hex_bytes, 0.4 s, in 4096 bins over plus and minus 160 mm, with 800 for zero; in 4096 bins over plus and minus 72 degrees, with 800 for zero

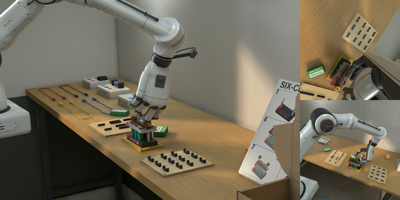R -38 431 1649, -46 58 68, 3 77 -64, 32, tips 21 40 176, 34 93 178, 9 93 178, -14 57 94, -30 56 85. Camera 567, -1 24 97, 100 3 0

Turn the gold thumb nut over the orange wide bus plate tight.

8027E484F844773646C3F800800800800800800800800800800800800800800800
